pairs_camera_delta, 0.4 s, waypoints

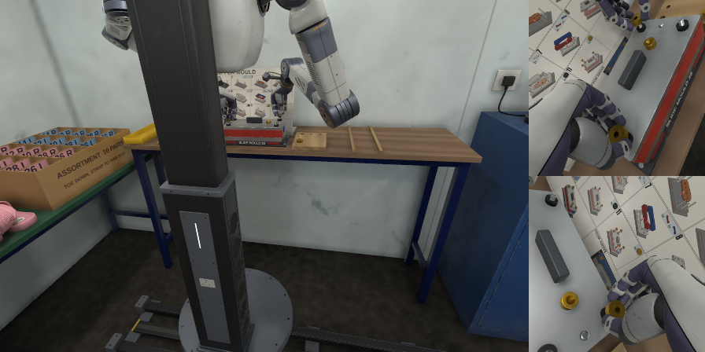R 61 -276 1196, 5 89 45, -39 -40 83, 19, tips 15 29 124, 21 62 126, 4 64 125, -13 57 122, -27 59 109. L -151 -247 1161, 5 89 45, -73 34 -60, 18, tips 16 -29 124, 21 -61 125, 4 -64 126, -13 -58 122, -28 -59 109. Base. Camera 1234, -5 -89 -45

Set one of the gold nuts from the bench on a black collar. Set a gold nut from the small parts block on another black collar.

R: position x=+0 y=+4 z=+2 grip=-15 thumb thumb_x=+1 thumb_y=+9 thumb_z=-3 index index_x=+0 index_y=-5 index_z=-1 middle middle_x=+1 middle_y=-6 middle_z=-3 ring ring_x=+0 ring_y=+1 ring_z=+0 little little_x=+0 little_y=+1 little_z=+0 | L: position x=+0 y=+3 z=+1 grip=-15 thumb thumb_x=+0 thumb_y=-8 thumb_z=-2 index index_x=+0 index_y=+3 index_z=-1 middle middle_x=+0 middle_y=+5 middle_z=-2 ring ring_x=+0 ring_y=+0 ring_z=+0 little little_x=+0 little_y=-1 little_z=+0 | base forward=+0 left=+0 turn_left=+0.0
